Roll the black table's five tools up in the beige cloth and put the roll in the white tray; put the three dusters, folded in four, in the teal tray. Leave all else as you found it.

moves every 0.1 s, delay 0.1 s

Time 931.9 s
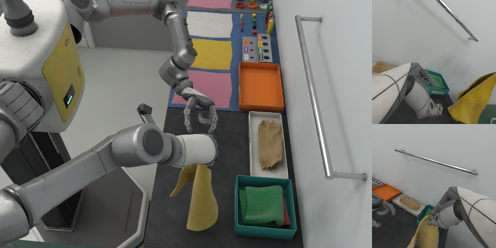C550 R513673368507591541600491503000t517541636i518556636m507549568r489547560e418612289 L515716419492538408400500509031t513482634i516417635m507453580r489457571e480688553

R501493501501502500500t503523492 Le497506500
Rt503523492
Rt503523492
Rt503523492
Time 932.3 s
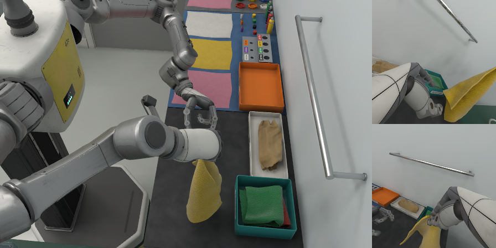C550 R514670368507591542600492500000t517541636i518556636m507549568r489547560e418612289 L515716419492537408400500509031t513482634i516417635m507453580r489457571e479689553

Rt503523492
Rt503523492
Rt503523492
Rt503523492 L499500500
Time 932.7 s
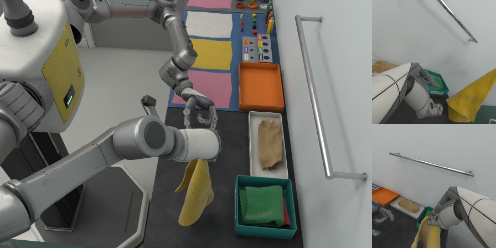C550 R514670368507591542600492500000t517541636i518556636m507549568r489547560e418612289 L515716419492537408400500509031t513482634i516417635m507453580r489457571e479689553

Rt503523492
R499500500t503523492
Rt503523491
Rt503523491
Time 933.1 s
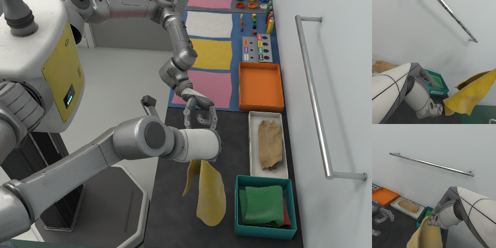C550 R514671368507591542600492500000t517541636i518556636m507549568r489547560e418612289 L515716419492537408400500509031t513482634i516417635m507453580r489457571e479690553

Rt503523492
Rt503523492
Rt503523492
Rt503523492
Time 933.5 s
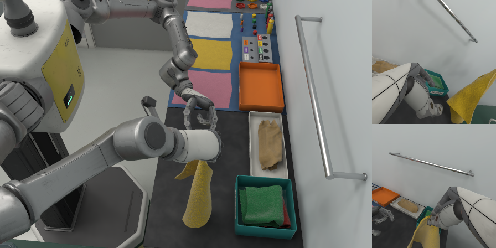C550 R514671368507591542600492500000t517541636i518556636m507549568r489547560e418612289 L515716419492537408400500509031t513482634i516417635m507453580r489457571e479690553

Rt503523492
Rt503523492
Rt503523492
Rt503523492
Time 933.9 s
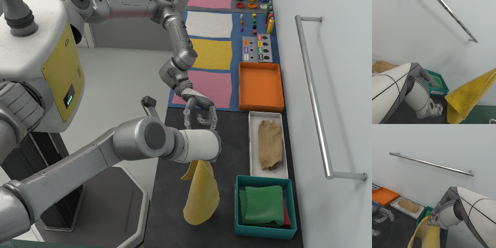C550 R514671368507591542600492500000t517541636i518556636m507549568r489547560e418612289 L515716419492537408400500509031t513482634i516417635m507453580r489457571e479690553

Rt503523492
Rt503523492
Rt503523492
Rt503523491
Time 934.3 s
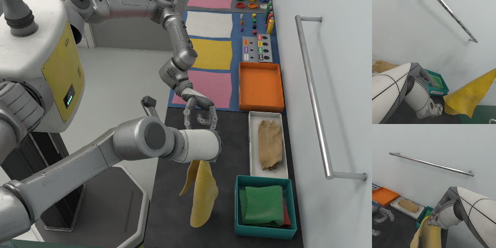C550 R514671368507591542600492500000t517541636i518556636m507549568r489547560e418612289 L515716419492537408400500509031t513482634i516417635m507453580r489457571e479690553

Rt503523491
Rt503523492
Rt503523492
Rt503523492
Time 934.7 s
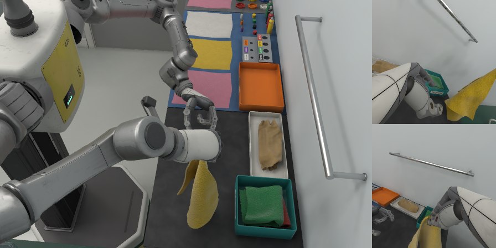C550 R514671368507591542600492500000t517541636i518556636m507549568r489547560e418612289 L515716419492537408400500509031t513482634i516417635m507453580r489457571e479690553

Rt503523492
Rt503523492
Rt503523492
Rt503523492
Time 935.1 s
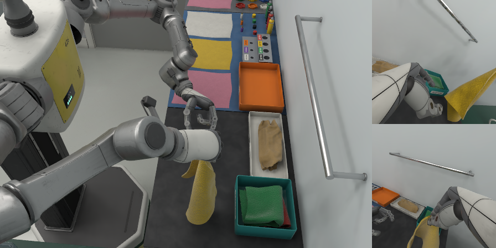C550 R514671368507591542600492500000t517541636i518556636m507549568r489547560e418612289 L515716419492537408400500509031t513482634i516417635m507453580r489457571e479690553

Rt503523492
Rt503523492
Rt503523492
Rt503523492
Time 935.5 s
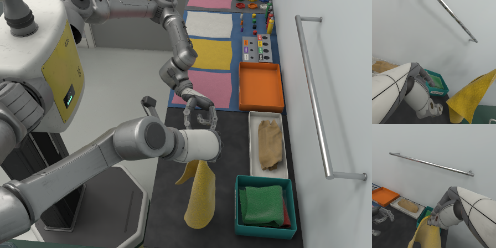C550 R514671368507591542600492500000t517541636i518556636m507549568r489547560e418612289 L515716419492537408400500509031t513482634i516417635m507453580r489457571e479690553

Rt503523491
Rt503523491
Rt503523492
Rt503523492
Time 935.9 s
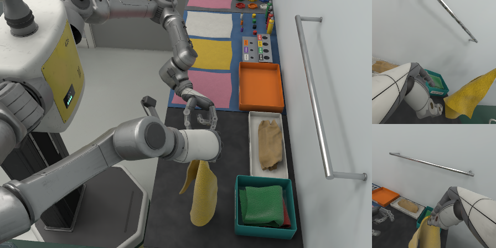C550 R514671368507591542600492500000t517541636i518556636m507549568r489547560e418612289 L515716419492537408400500509031t513482634i516417635m507453580r489457571e479690553

Rt503523492
Rt503523492
Rt503523492
Rt503523492
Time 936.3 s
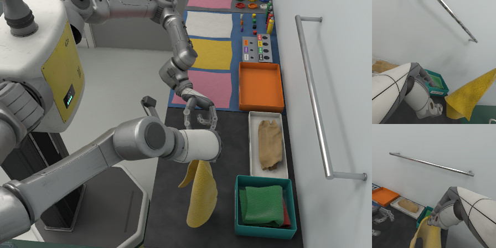C550 R514671368507591542600492500000t517541636i518556636m507549568r489547560e418612289 L515716419492537408400500509031t513482634i516417635m507453580r489457571e479690553

Rt503523492
Rt503523492
Rt503523492
Rt503523492
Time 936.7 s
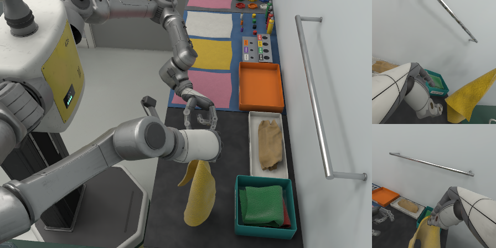C550 R514671368507591542600492500000t517541636i518556636m507549568r489547560e418612289 L515716419492537408400500509031t513482634i516417635m507453580r489457571e479690553

Rt503523492
Rt503523492
Rt503523491
Rt503523491
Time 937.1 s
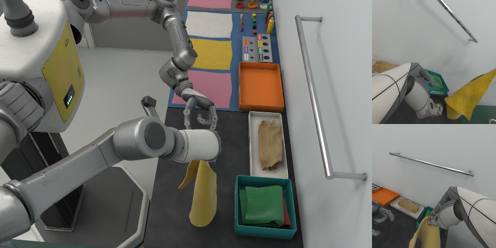C550 R514671368507591542600492500000t517541636i518556636m507549568r489547560e418612289 L515716419492537408400500509031t513482634i516417635m507453580r489457571e479690553

Rt503523492
Rt503523492
Rt503523492
Rt503523492
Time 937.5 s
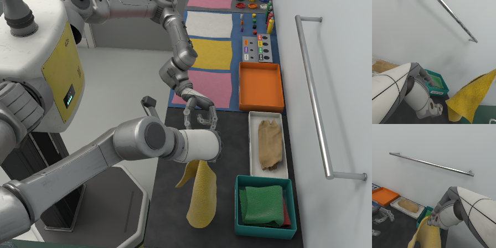C550 R514671368507591542600492500000t517541636i518556636m507549568r489547560e418612289 L515716419492537408400500509031t513482634i516417635m507453580r489457571e479690553

Rt503523492
Rt503523492
Rt503523492
Rt503523492
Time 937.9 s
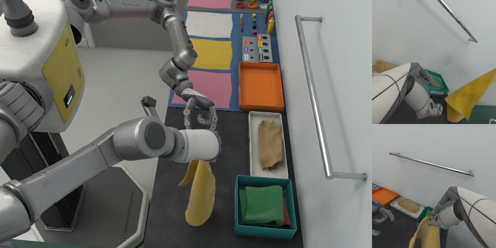C550 R514671368507591542600492500000t517541636i518556636m507549568r489547560e418612289 L515716419492537408400500509031t513482634i516417635m507453580r489457571e479690553

Rt503523492
Rt503523492
Rt503523492
Rt503523492
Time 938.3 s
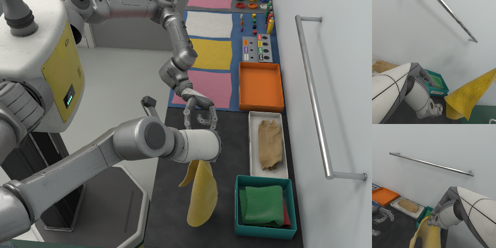C550 R514671368507591542600492500000t517541636i518556636m507549568r489547560e418612289 L515716419492537408400500509031t513482634i516417635m507453580r489457571e479690553

Rt503523491
Rt503523491
Rt503523492
Rt503523492
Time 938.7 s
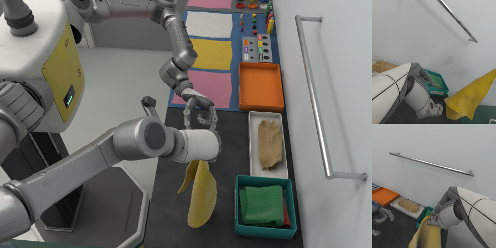C550 R514671368507591542600492500000t517541636i518556636m507549568r489547560e418612289 L515716419492537408400500509031t513482634i516417635m507453580r489457571e479690553

Rt503523492
Rt503523492
Rt503523492
Rt503523492
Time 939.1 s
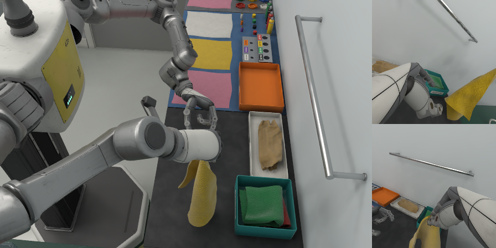C550 R514671368507591542600492500000t517541636i518556636m507549568r489547560e418612289 L515716419492537408400500509031t513482634i516417635m507453580r489457571e479690553

Rt503523492
Rt503523492
Rt503523492
Rt503523492
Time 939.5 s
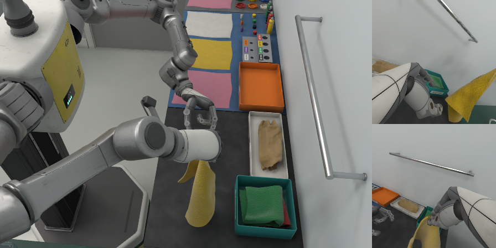C550 R514671368507591542600492500000t517541636i518556636m507549568r489547560e418612289 L515716419492537408400500509031t513482634i516417635m507453580r489457571e479690553

Rt503523492
Rt503523492
Rt503523492
Rt503523491
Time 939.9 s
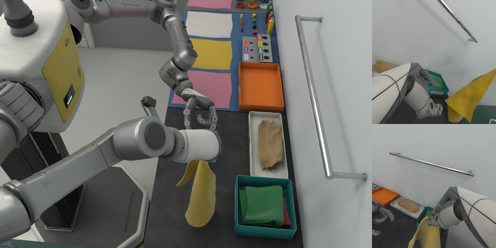C550 R514671368507591542600492500000t517541636i518556636m507549568r489547560e418612289 L515716419492537408400500509031t513482634i516417635m507453580r489457571e479690553

Rt503523491
Rt503523492
Rt503523492
Rt503523492
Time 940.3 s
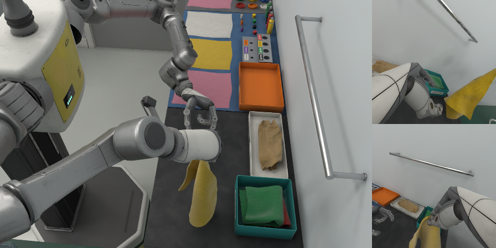C550 R514671368507591542600492500000t517541636i518556636m507549568r489547560e418612289 L515716419492537408400500509031t513482634i516417635m507453580r489457571e479690553

Rt503523492
Rt503523492
Rt503523492
Rt503523492
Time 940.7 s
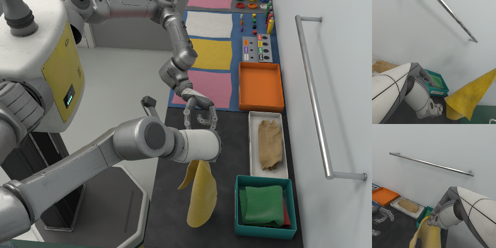C550 R514671368507591542600492500000t517541636i518556636m507549568r489547560e418612289 L515716419492537408400500509031t513482634i516417635m507453580r489457571e479690553

Rt503523492
Rt503523492
Rt503523492
Rt503523492
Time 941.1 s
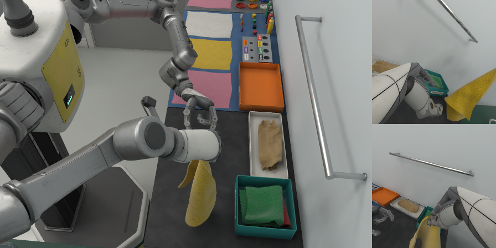C550 R514671368507591542600492500000t517541636i518556636m507549568r489547560e418612289 L515716419492537408400500509031t513482634i516417635m507453580r489457571e479690553

Rt503523492
Rt503523492
Rt503523492
Rt503523491
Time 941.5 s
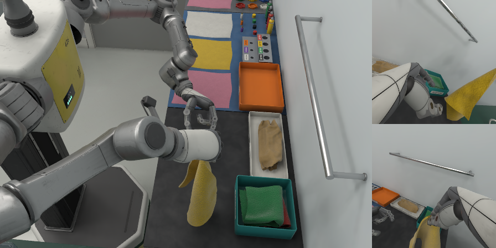C550 R514671368507591542600492500000t517541636i518556636m507549568r489547560e418612289 L515716419492537408400500509031t513482634i516417635m507453580r489457571e479690553

Rt503523491
Rt503523492
Rt503523492
Rt503523492
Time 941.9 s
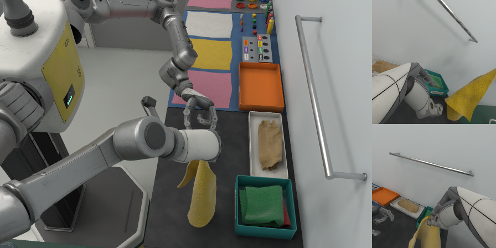C550 R514671368507591542600492500000t517541636i518556636m507549568r489547560e418612289 L515716419492537408400500509031t513482634i516417635m507453580r489457571e479690553

Rt503523492
Rt503523492
Rt503523492
Rt503523492
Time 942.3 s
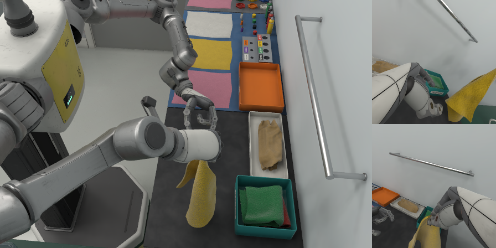C550 R514671368507591542600492500000t517541636i518556636m507549568r489547560e418612289 L515716419492537408400500509031t513482634i516417635m507453580r489457571e479690553

Rt503523492
Rt503523492
Rt503523492
Rt503523492
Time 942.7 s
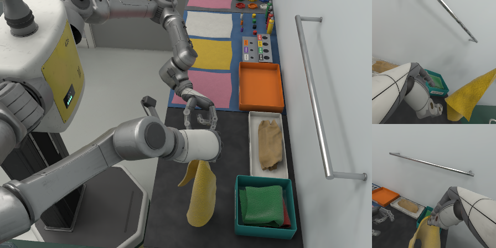C550 R514671368507591542600492500000t517541636i518556636m507549568r489547560e418612289 L515716419492537408400500509031t513482634i516417635m507453580r489457571e479690553

Rt503523492
Rt503523492
Rt503523492
Rt503523492
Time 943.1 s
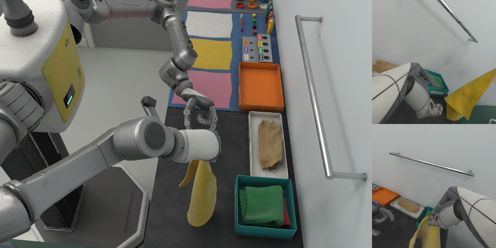C550 R514671368507591542600492500000t517541636i518556636m507549568r489547560e418612289 L515716419492537408400500509031t513482634i516417635m507453580r489457571e479690553

Rt503523491
Rt503523491
Rt503523492
Rt503523492
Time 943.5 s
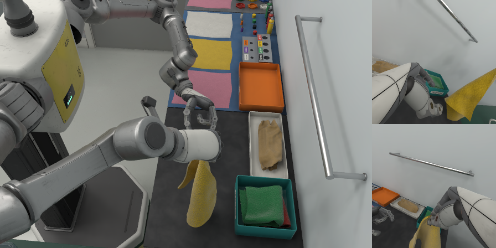C550 R514671368507591542600492500000t517541636i518556636m507549568r489547560e418612289 L515716419492537408400500509031t513482634i516417635m507453580r489457571e479690553

Rt503523492
R499498501t503523492 L499498501t500498500i500502500
R500498502500501500500t503523492 L499498501501499500500t500494500i500506500m500500498r500500498
R501498504500504500500t503523492 L499496503503497500500t500499500i500501500m500499500r500500501e498504499
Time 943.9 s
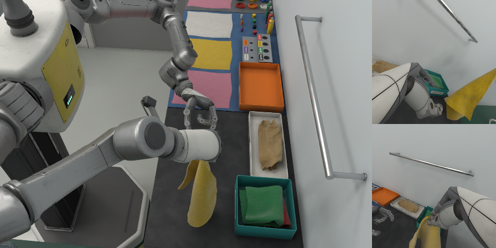C550 R514670368508591542600492500000t517541636i518556636m507549568r489547560e418612289 L515716419492538408400500508029t513481634i516418635m507453580r489457571e479689553

R504497505500507500500t503523492 L499494504505495501500i500498500r500500501e497507499
R506496507500510500500t503523492 L500492506507493501500m500500501r500500501e499507497
R508496508500512499500t503523492 L500491506509492501500e503504494
R508496509500513499500t503523492 L500490507510492501500e508498492
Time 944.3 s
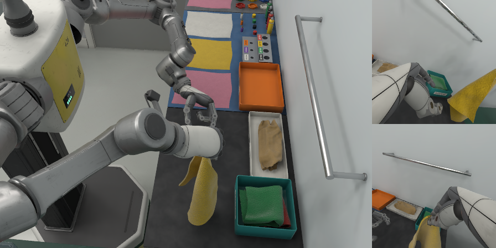C550 R517670370512590541599492488000t517541636i518556636m507549568r489547560e423610291 L515714421499545411400498500029t513481634i516417635m507453580r489457572e479692552

R508495509500513500500t503523492 L501489507511491501500
R508495509500512500500t503523492 L501489507511491501500
R508495510500512500500t503523491 L500489506510491501500
R508496510500513499500t503523491 L500490506510491501500
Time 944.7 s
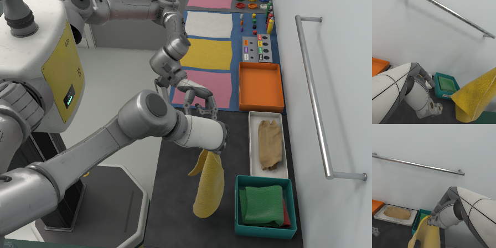C550 R521668374519590538595492470000t517541636i518556636m507549568r489547560e432607294 L516711424509558419401497487029t513481634i516417635m507453580r489457571e484689548

R508496510500513499500t503523492 L500489507511491501500e519484483
R508496509500513500500t503523492 L501489506510491501500e521478481
R508495509500512500500t503523492 L501490504509490501500
R507496509499511500500t503523492 L501493501507489501500t500499500i500501500
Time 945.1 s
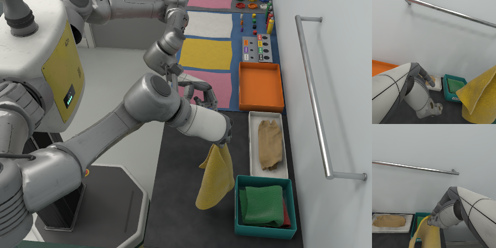C550 R526667377527590534588492453000t517541636i518556636m507549568r489547560e441603300 L517707427518569430404499474029t513481634i516417635m507453580r489457571e492682540

R505497509499510500500t503523492e520487518 L500496496505487500500t500494500i500505500m500500499r500500499
R504498508500509500500t503523492e518488518 L500498492502485499500t500499500i500501500m499500500r500501500
R503498507500509499500t503523492 L499499489499484498500t500501500r500500501e517500461
R502498507499509499500t503523492 L499499488498484498500m500500501r500500501e518491460
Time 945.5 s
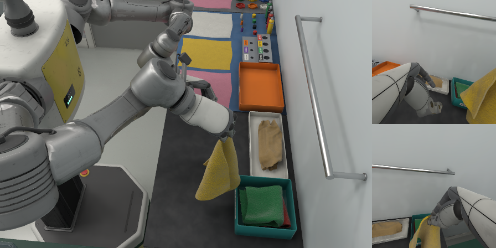C550 R529666380531590530580492441000t517542636i518556636m507549568r489547560e448598307 L518706426531572438410500455025t514478634i517420635m506453580r489457571e498683527

R502498507499508500500t503523492 L500499488498483497500e517490458
R503498508500508500500t503523492 L500499488499483497500e515490457
R502498508500508500500t503522492 L498500486499485498500e518470454
R502497508500508500500t503522492 L498500486498485498500e523433448
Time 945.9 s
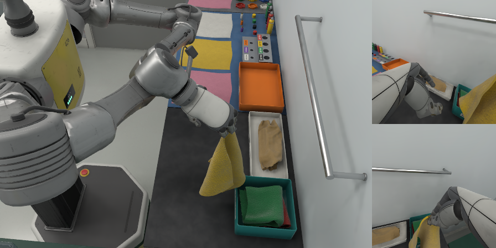C550 R530666383535590525572491431000t517542636i518556636m507549568r489547560e454595314 L519706421547569445423501436028t514480634i517418635m507453580r489457572e505676509

R502497507500508500500t503522492 L500499488498484498500e518421443
R502498507500508500500t503522492 L501498490499483498500e508432442
R503498508499508500500t503522492 L500499490499483499500e500451445
R503498509499508500500t503522492 L500499489499483499500e495464449
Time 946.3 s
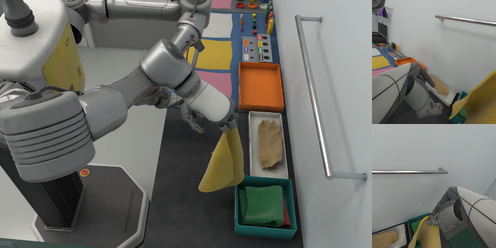C550 R532665385538590521563492423000t517542636i518556636m507549568r489547560e459592321 L520706416561565456440502420028t514480634i517418635m507453580r489457572e510648485

R503498509500508500500t503522492 L500499489498483499500e492474453
R503498508500508500500t503522492 L500499489498484499500e491482459
R503497507500507500500t503522492 L500499489499486499500e491487466
R501498507500506500500t503522492 L500500491499489499500e492490474
